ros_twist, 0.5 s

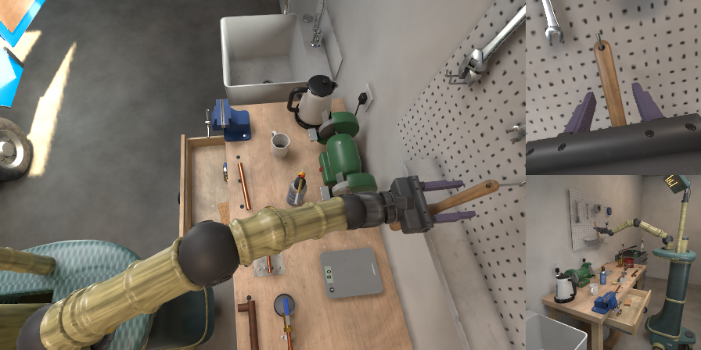R 893 162 767, 97 -5 22, -5 -100 2, 55. Camera 464 18 1293, 6 41 -91, 99 -10 2

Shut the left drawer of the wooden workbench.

twist: {linear: {x: -0.003, y: -0.002, z: 0.001}, angular: {x: 0.00, y: 0.00, z: 0.00}}
gripper: {position: 0.055}
